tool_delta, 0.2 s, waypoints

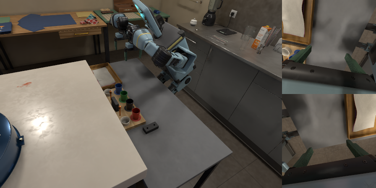R -112 614 1323, 0 100 1, -88 0 -48, 110. L -18 613 1145, 1 100 -1, 88 0 48, 110. Base. Camera 1604, 5 65 76, 100 -7 0

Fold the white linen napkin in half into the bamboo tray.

done
